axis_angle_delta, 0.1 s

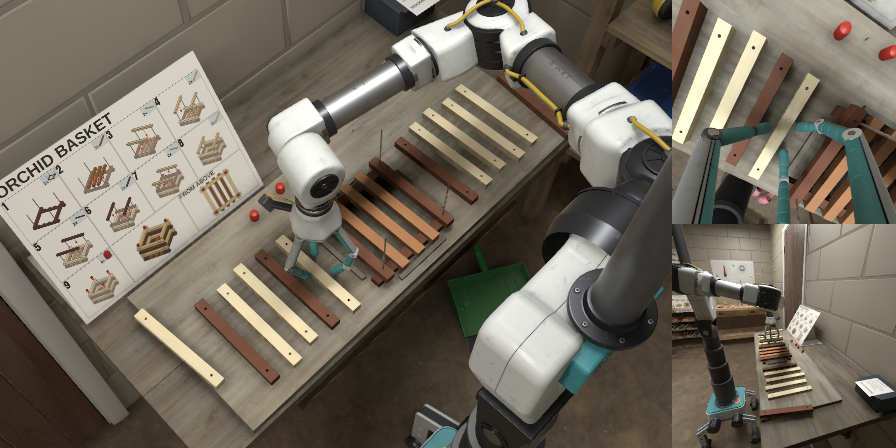R 425 -4 49, 0 0 -100, 0 -100 0, 42, tips 0 -26 199, 24 14 199, -24 14 200. Base. Camera -75 430 1264, 38 -36 -85, -70 -71 -1

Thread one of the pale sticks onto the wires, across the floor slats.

position: -0.1 0.0 -1.4; gripper: 4.2; thumb: 0.0 -0.1 0.0; index: 0.0 0.1 0.0; middle: 0.0 0.0 0.0
base: 0.0 0.0 0.0
